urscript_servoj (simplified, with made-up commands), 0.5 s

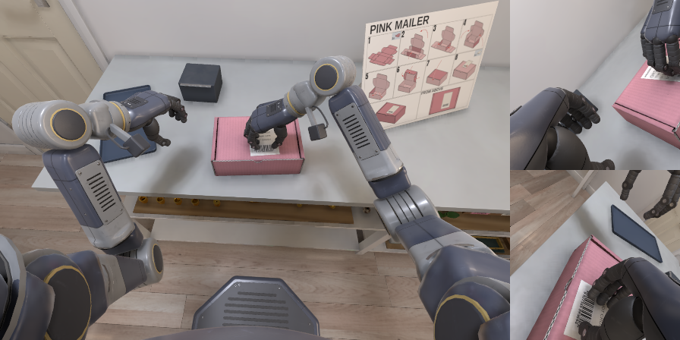R joints 15 50 -44 86 65 -92 -47, 481 -3 88, 7 1 -100, -2 100 1, 30, tips 15 24 124, 21 69 125, 4 69 126, -13 70 121, -28 72 109. L joints 23 25 -3 124 36 -101 -21, 459 212 156, 26 -12 -96, -87 40 -29, 50, tips 15 -14 124, 21 -79 126, 4 -79 125, -12 -80 122, -27 -82 109. Torso joints 477. Base. Camera 102 4 564, 53 3 -85, 5 -100 0
right: servoj([0.2682, 0.8641, -0.7631, 1.4965, 1.1262, -1.6108, -0.8242])
right: rq_move(175)
right: set_thumb([0.015, 0.024, 0.124])
right: set_index([0.021, 0.069, 0.125])
right: set_middle([0.004, 0.069, 0.126])
right: set_ring([-0.013, 0.070, 0.121])
right: set_little([-0.028, 0.072, 0.109])
left: servoj([0.3951, 0.4281, -0.0490, 2.1690, 0.6277, -1.7684, -0.3680])
left: rq_move(122)
left: set_thumb([0.015, -0.014, 0.124])
left: set_index([0.021, -0.079, 0.126])
left: set_middle([0.004, -0.079, 0.125])
left: set_ring([-0.012, -0.080, 0.122])
left: set_little([-0.027, -0.082, 0.109])
set_torso([0.477])
set_base([0.000, 0.000, 0.0000])

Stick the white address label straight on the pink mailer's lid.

right: servoj([0.3916, 0.9138, -0.6908, 1.5616, 1.2087, -1.7215, -0.7695])
right: rq_move(174)
right: set_middle([0.004, 0.069, 0.125])
right: set_ring([-0.013, 0.071, 0.121])
left: servoj([0.4075, 0.4498, -0.0410, 2.1474, 0.6494, -1.7898, -0.3841])
left: rq_move(123)
set_base([0.000, 0.000, 0.0001])
